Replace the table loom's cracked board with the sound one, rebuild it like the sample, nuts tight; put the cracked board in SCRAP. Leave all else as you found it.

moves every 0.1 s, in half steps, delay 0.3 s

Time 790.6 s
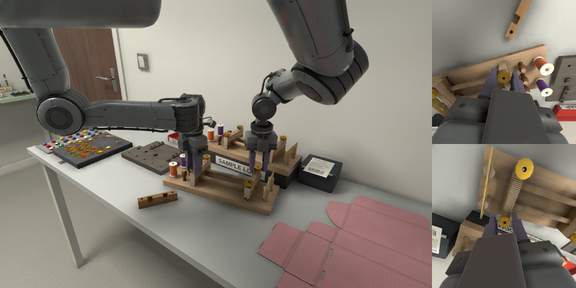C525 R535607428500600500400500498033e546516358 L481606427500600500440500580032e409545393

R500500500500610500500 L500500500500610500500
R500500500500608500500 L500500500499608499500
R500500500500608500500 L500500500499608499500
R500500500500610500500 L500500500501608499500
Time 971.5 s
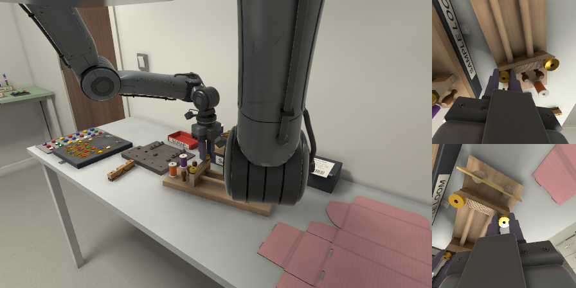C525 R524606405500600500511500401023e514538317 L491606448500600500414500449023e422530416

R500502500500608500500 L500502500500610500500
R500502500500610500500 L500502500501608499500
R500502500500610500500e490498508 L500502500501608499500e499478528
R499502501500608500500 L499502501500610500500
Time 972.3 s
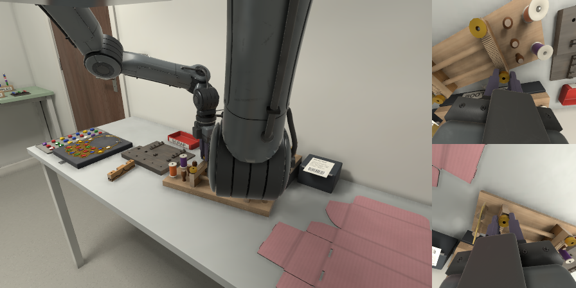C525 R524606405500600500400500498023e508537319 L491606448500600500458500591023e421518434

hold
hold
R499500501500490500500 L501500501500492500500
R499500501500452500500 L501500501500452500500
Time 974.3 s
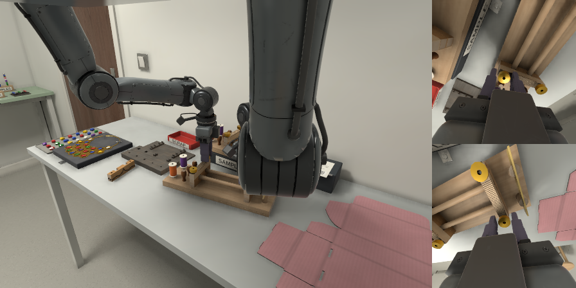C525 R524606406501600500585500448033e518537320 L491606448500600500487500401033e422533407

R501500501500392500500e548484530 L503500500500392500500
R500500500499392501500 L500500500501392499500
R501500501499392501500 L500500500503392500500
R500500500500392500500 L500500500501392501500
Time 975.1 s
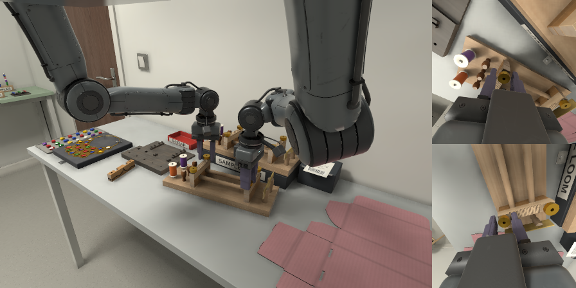C525 R524606405500600500543499590033e536531330 L491606448500600500600500497033e422537392

R500500500500390500500 L500500500501392501500
R500500500500390500500 L499500501500392500500
R499498501500392500500e526478516 L500500500500392500500
R500500500500392500500 L500500500501392501500
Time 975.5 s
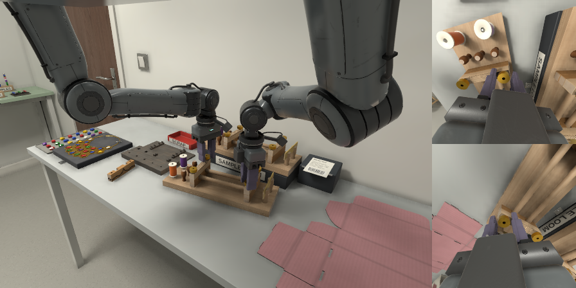C525 R524606405500600500462500593033e546524335 L492606448500600500569500573033e424537389

R500500500499390501500 L500500500501392501500e517496499
R500500500499390501500 L500500500500390500500
R499500501501400501500 L500498503500398500500
R500500500501438501500 L500500500501438501500
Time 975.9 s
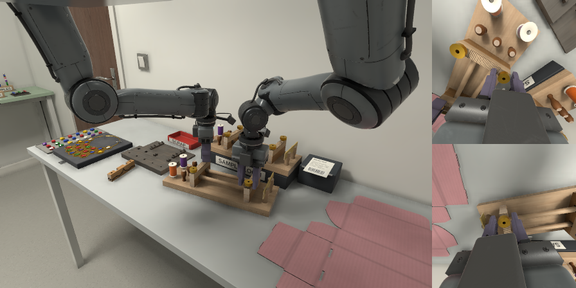C525 R524606405501600500406501534033e553519339 L491606447500600500493500600033e429536388

R501500499500478500500 L500500500501480501500
hold
R499498501500500500467 L500500500500502500467
hold
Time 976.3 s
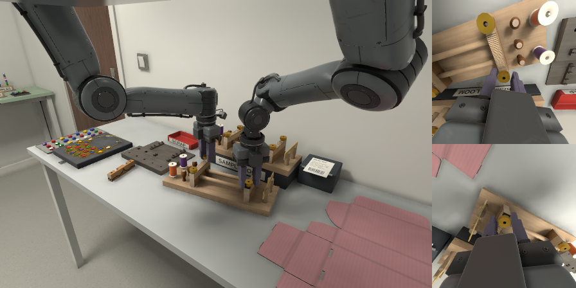C525 R524606405500600500403500475033e557514343 L492606448500600500438500578033e434535387

hold
hold
hold
hold
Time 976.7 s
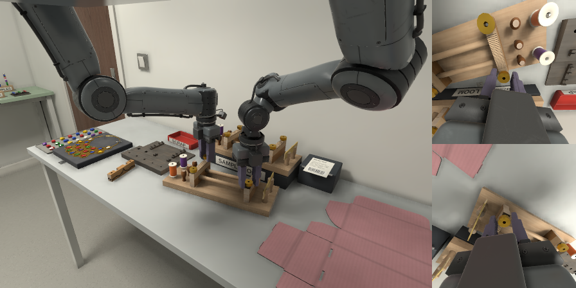C525 R524606405500600500403500475033e557514343 L492606448500600500438500578026e434535387

hold
hold
R500500500500548500500 L500500500500546500500
R500500500500594500500 L500500500500592500500
R500502500500608500500 L499500499500608500500
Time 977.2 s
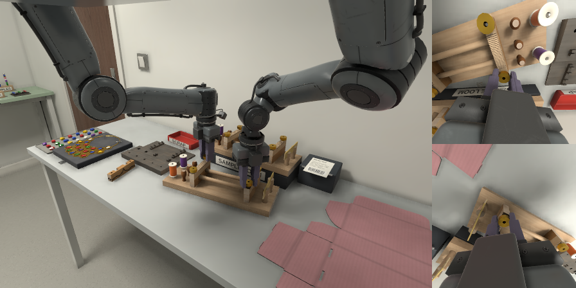C525 R524606405500600500403500475025e557514343 L492606448500600500438500578025e434535387

R500502500500608500500e473532476 L499500499500610500500
R500500500500610500500 L499500499499610501500
R500500500500610500500 L499500499500612500500
R500500500500610500500 L499500499500612500500
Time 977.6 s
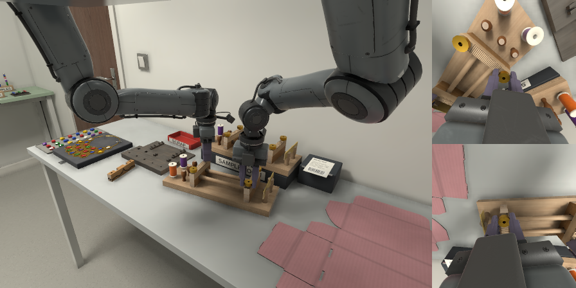C525 R524606405500600500408500539025e554517340 L492606448500600500498500600025e429536387

R500500500500610500500 L499500499501610501500
R500500500500610500500 L499500499501610501500
R500500500500610500500e456528477 L499500499500612500500
R500500500500610500500 L497500500499612501500
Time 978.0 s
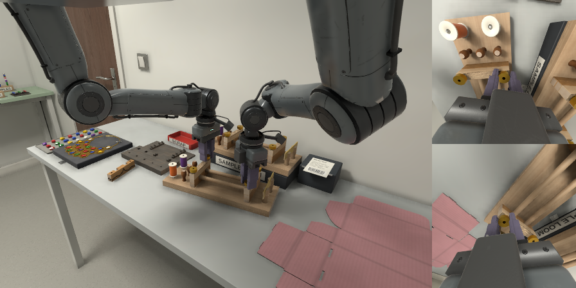C525 R524606405500600500468500595025e548524336 L492606447500600500573500568025e425537388

R500500500500610500500 L497500500500610500500
R500500500500608500500 L497500500500610500500
R499500499500608500500 L497500500501610501500e496494531
R499502499500608500500 L497500500501610501500
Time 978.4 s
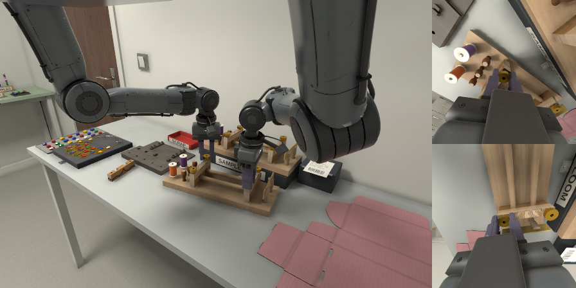C525 R524606405500600500549500587025e539529331 L491606447500600500600500491025e422537391

R499502499500610500500 L497500500501610501500
R499502499500610500500 L499500501501610501500
R497502500500608500500 L499500501501610501500
R497502500500608500500 L499500501501612501500
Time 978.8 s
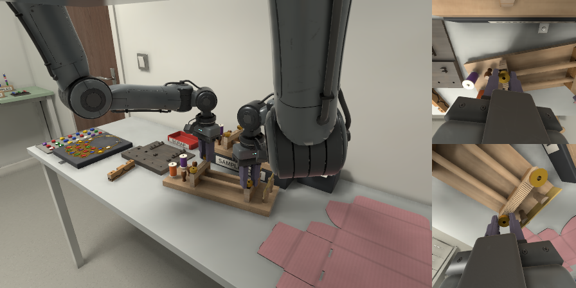C525 R524606405500600500598500522025e528534326 L491606447501600500560500420025e422536396

R497502500500610500500 L499500501501612501500
R497502500500610500500 L499500501501610501500
R497502500500608500500 L499500501501610501500
R497502500500608500500 L499500501500610500500
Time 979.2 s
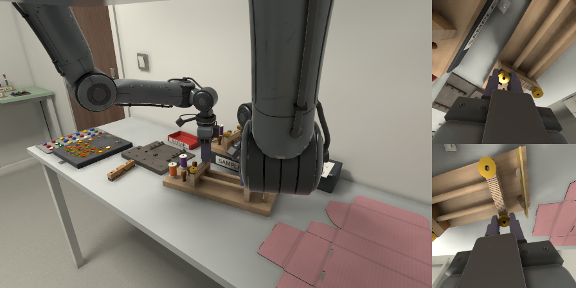C525 R524606405500600500581500442025e519537320 L491606447500600500480500402025e422534405

R497502500500608500500 L499500501500610500500
R499502501500608500500 L499500501500610500500
R499502501500608500500 L499500501500610500500
R499502501500608500500 L499500501500610500500
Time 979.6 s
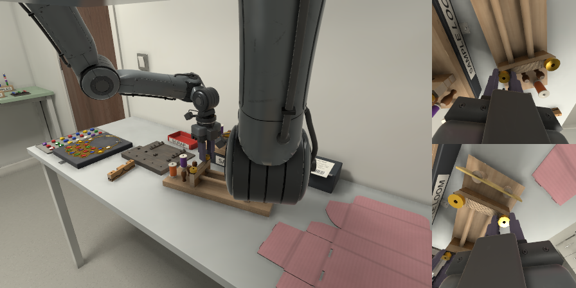C525 R524606405500600500511500401025e514538317 L491606448500600500414500449025e421529417

R499502501500608500500 L499500501500610500500e496478534
R499502501500608500500 L499500501500610500500
R499502501500610500500 L499500501500610500500
R499502501500610500500e491498510 L499500501500610500500
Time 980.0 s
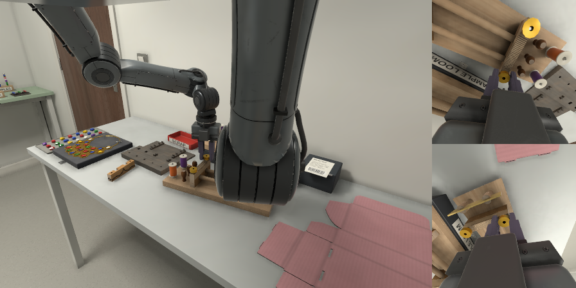C525 R524606405500600500434500425025e511538317 L491606448500600500404500530025e421523428

R499502501500600500510 L499500501500604500510
R500500500500562500508 L499500501500564500508
L499500501500522500500
R499500501500502500500 L500500500
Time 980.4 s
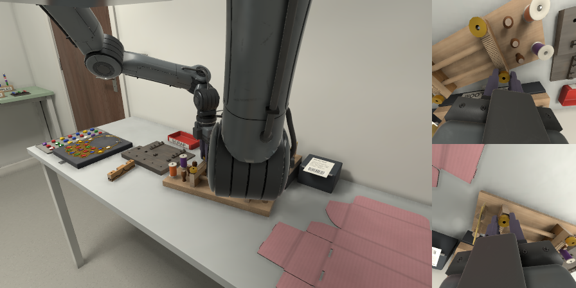C525 R524606405500600500400500499025e508537319 L492606447500600500457500590025e421518434

hold
hold
hold
hold
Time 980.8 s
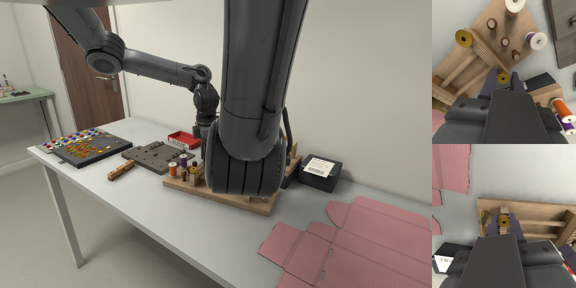C525 R524606405500600500401500517025e507537320 L491607448500600500475500597033e421516437

R501500499500492500500 L500500500500492500500
R501500499500454500500 L500500500500454500500
R500502500500412500500 L501500499500412500500
R500502500500394500500 L501502499500394500500e496528466
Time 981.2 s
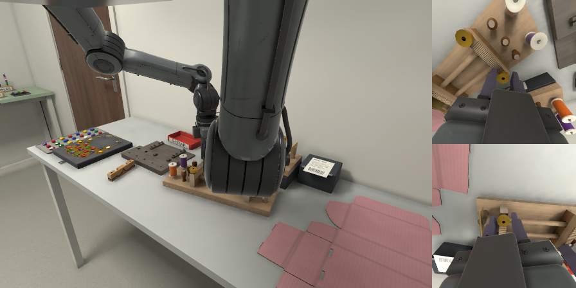C525 R524606406500600500401500516033e507537320 L491606448500600500474500597033e421516437

R500500500500390500500 L500500500501392499500
R500498500500390500500 L497500500500390500500
R500500500501392501500 L500500500500390500500
R500500500501392501500 L500500500501392501500
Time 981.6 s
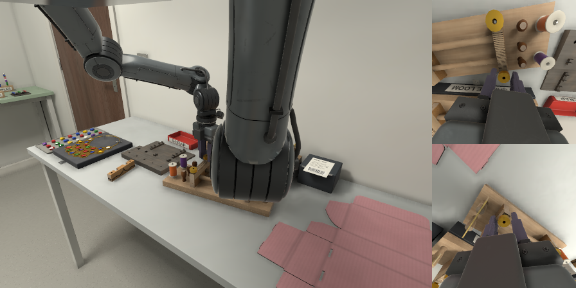C525 R524607406500600500412500452033e509538318 L491607448500600500421500561033e421520432

R499500499500392500500 L501500499501392501500e505528456
R500500500500392500500 L500500500500390500500
R501500499500392500500 L500502500500390500500
R500500500500390500500 L501500501500390500500
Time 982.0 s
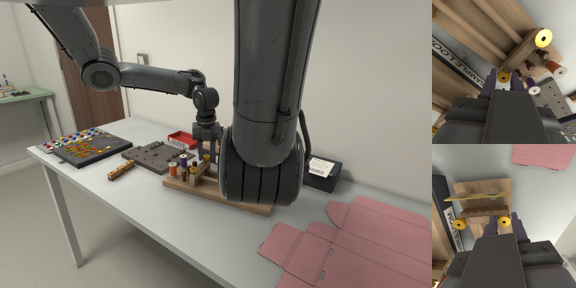C525 R524607405500600500477500403033e512538317 L491606448500600500402500483033e420525425

R501500501499390501500e522494520 L500500500500392500500
R501500501499392501500 L500500500501392501500e503522440
R500500500500392500500 L500500500501392501500
R499500499500392500500 L501500499500392500500
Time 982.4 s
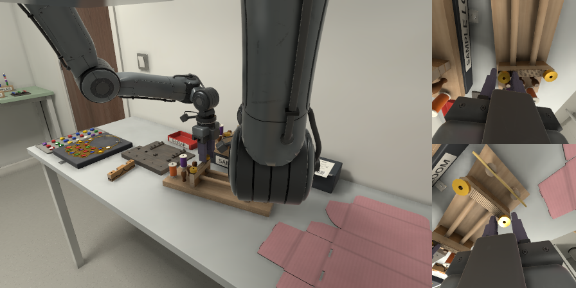C525 R524607405500600500557500418033e515538317 L491606448500600499448500415033e422530414

R499500501500392500500 L500500500501390499500
R500500503500392500500 L500500503503390500500
R501500499499392501500 L500500500501392501500
R500500500499392501500 L501500499500392500500
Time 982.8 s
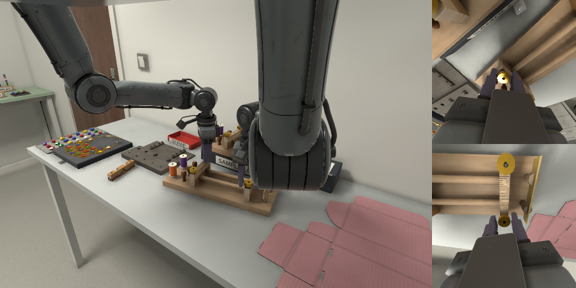C525 R524607405500600500599500487033e521536322 L491607447500600499528499404033e423535402

R500500500500392500500 L501498501501392499500
R500500500500392500500 L499500501501392501500
R500500500500392500500 L500500500501392501500
R500500500500392500500 L503500500500392500500
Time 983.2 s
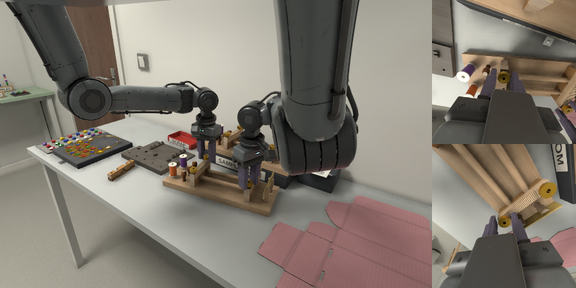C525 R524607406500600500576500565033e531533327 L491607447500600500590500457033e422536394

R499500499500390500500 L500500500500392500500
R500500500500390500500 L499500499501392501500
R501498501500392500500 L500500500503392500500
R500498500500392500500 L501500501501392499500
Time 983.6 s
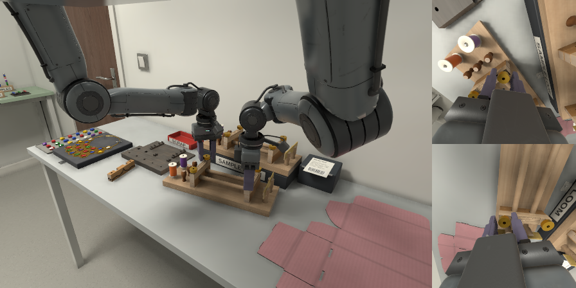C525 R524607405500600500503500600033e542527332 L491607448500600499592500538033e423537390

R500500500500392500500 L499500501500390500500
R499500501500390500500 L500500500500390500500e517498499
R499500501500390500500 L500500500501392501500
R500500500500392500500e518476519 L499500501501392501500
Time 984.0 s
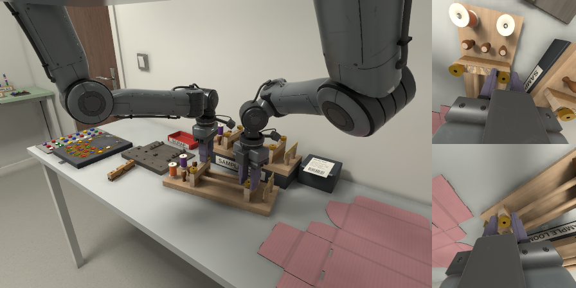C525 R524606405500600500428500569033e551521337 L491607448500600500534500594033e426537388

R501500499500398500500 L500500500500400500500
R500500500500436500500 L500500500500438500500
hold
L497500500499498501500
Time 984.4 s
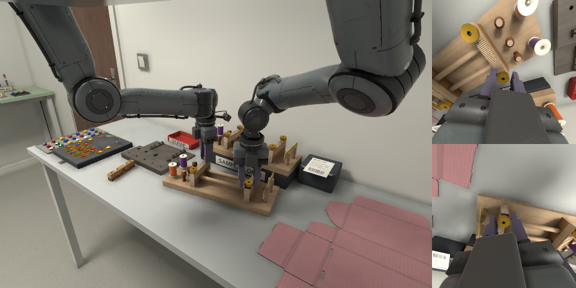C525 R524607405500600500400500493033e556515342 L491606448500600500453500588033e431536387

R500500500500500500467 L500500500499500501467
hold
L500500500
hold
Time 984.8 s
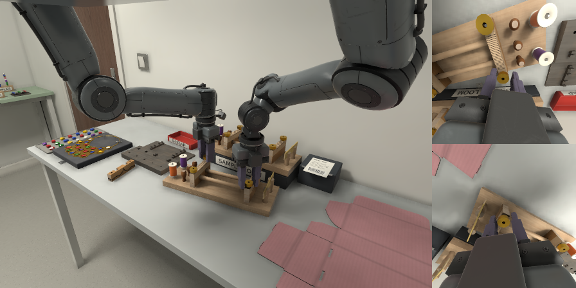C525 R524607405500600500403500475033e557513343 L491606448500600500437500578033e434535387

hold
hold
hold
hold
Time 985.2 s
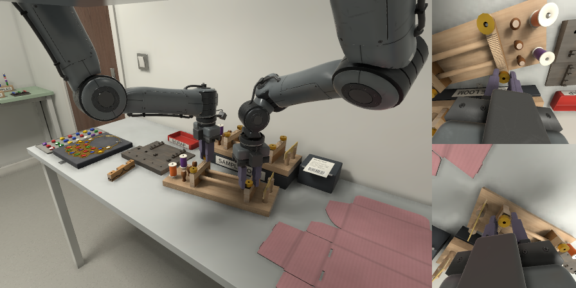C525 R524607405500600500403500475033e557513343 L491606447500600500438500578023e434535387

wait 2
R499500499500548500500 L499500501500548500500
R499500499499594501500 L499500501500594500500
R500500500499608501500 L499500501500608500500
R500500500500610500500 L499500501500610500500
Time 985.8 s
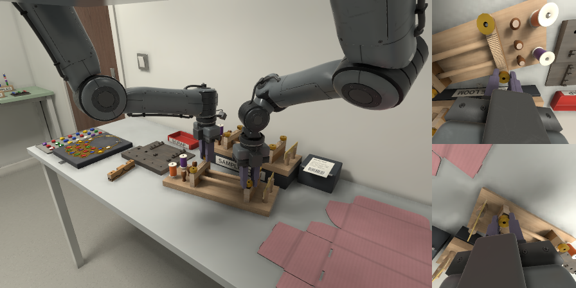C525 R524607405500600500403500475023e557513343 L491606447500600500438500578023e434535387

R500500500500610500500 L499500501500612500500
R500500500500610500500e469532477 L499500501500612500500
R500500500500608500500 L497500500500610500500
R500500500500608500500 L497500500500610500500
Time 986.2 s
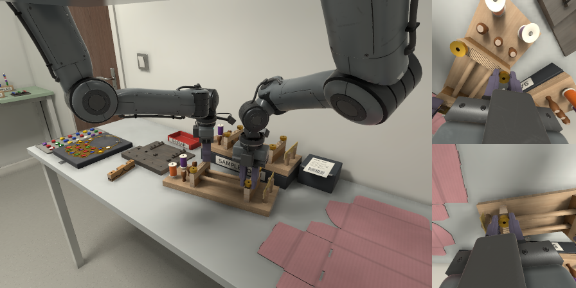C525 R524607405500600500413500549023e553519339 L491607447500600500509500600023e428536388

R500500500500610500500 L497500500500612500500
R500500500500610500500 L497500500500612500500
R500500500500610500500 L497500500500610500500
R500500500500610500500e449526476 L497500500500610500500e493496523
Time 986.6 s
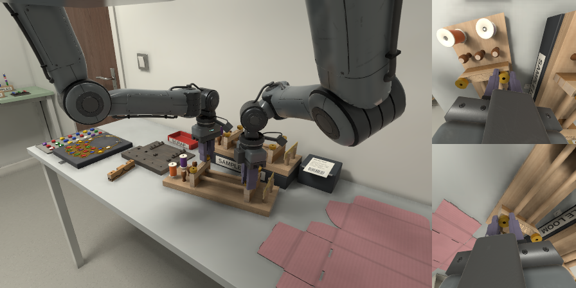C525 R524607405500600500478500598023e546525335 L491607447500600500580500560023e424537389

R500500500500610500500 L497500500500612500500
R499500501500608500500 L497500500500612500500
R497500500500608500500 L499500501500612500500
R497500500500610500500 L499500501500612500500
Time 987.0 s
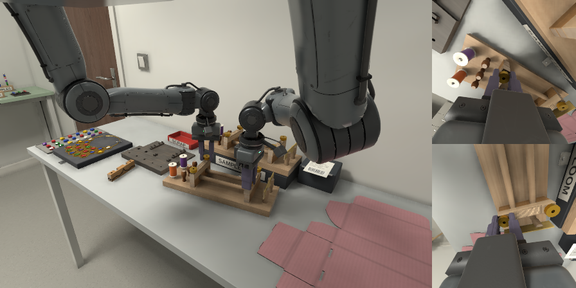C525 R524607405500600500558500581023e537530330 L491607447500600500598500481023e422537392

R497500500500610500500 L499500501500610500500
R497500500500608500500 L497500503501610501500
R497500500500608500500 L497500503501612501500
R497500500500608500500 L497500503500612500500
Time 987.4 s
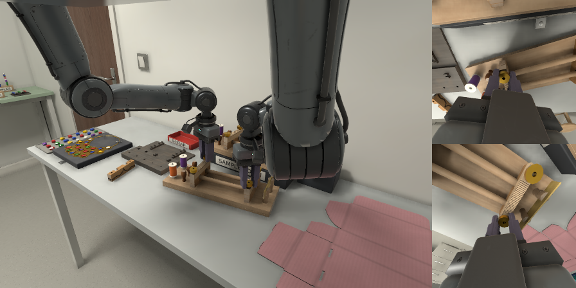C525 R524607405500600500599500511023e525535325 L491607447500600500551500414023e422536398

R497500500500610500500 L497500503500612500500
R497500500500610500500 L497500503501610501500
R497500500500608500500 L497500503501610501500
R497500500500608500500 L497500503500612500500
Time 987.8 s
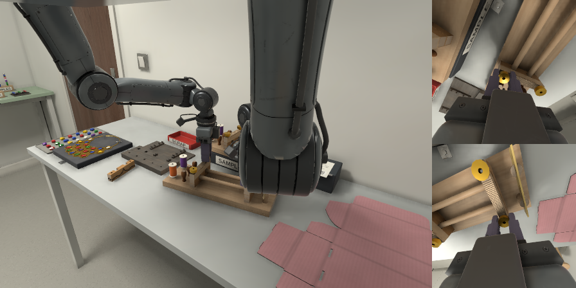C525 R524607405500600500575500434023e517537320 L491607447500600500471500404023e422533408

R497500500500608500500 L497500503500612500500
R499500501500608500500 L497500503501610499500
R499500501500608500500 L497500503501610499500
R499500501500610500500 L499500501501612501500
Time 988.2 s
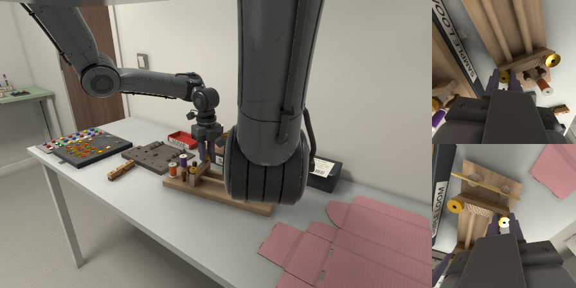C525 R524607405500600500501500400023e513538317 L491607447500600499409500458023e421527420

R499500501500610500500 L499500501501612501500e499478531
R499500501500608500500 L499500501500610500500
R499500501500608500500e493498510 L499500501500610500500
R499500501500600500510 L499500501500604500510
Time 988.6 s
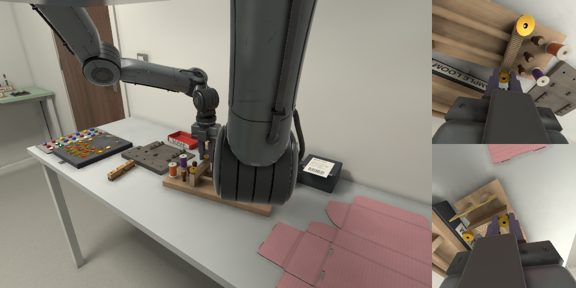C525 R524607405500600500426500433023e510538317 L491607447500600500408500539023e421521430

R499500501500562500500 L499500501500566500500
hold
R499500501500502500500
hold
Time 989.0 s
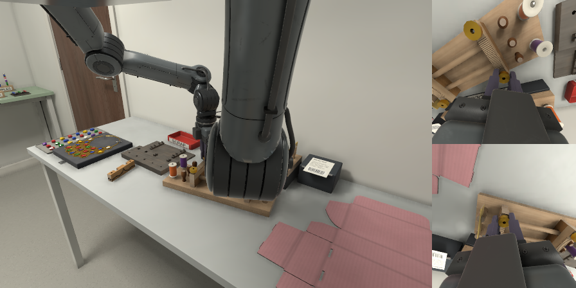C525 R524607405500600500400500507023e507537319 L491607447500600500465500594023e421516436

R500500500
R501500499500492500500 L500500500500494500500
R501500499500454500500 L500500500500454500500
R500500500500412500500 L500500500500412500500
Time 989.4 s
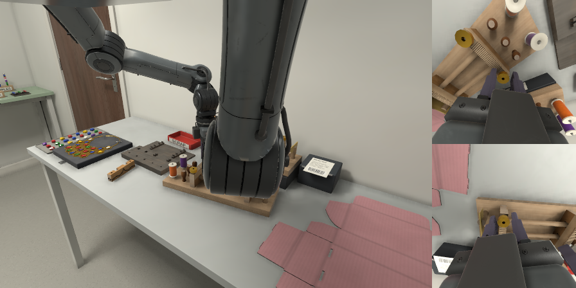C525 R524607405500600500401500517033e507537320 L491607447500600500475500597033e421515437

R500500500500392500500 L500502497500394500500e494528468
R500500500500390500500 L501500499500390500500
R500500500500392500500 L500500500501390501500
R500498500500392500500 L500500500501392501500
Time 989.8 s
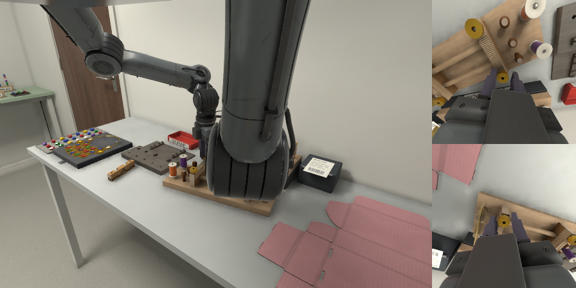C525 R524607405500600500402500482033e508538318 L491607448500600500444500583033e421517435

R500498500500392500500 L500500500500392500500e499528459
R500500500500390500500 L500500500501390499500
R500502500500390500500 L500502500501390501500
R500500500499392501500 L500500500500390500500
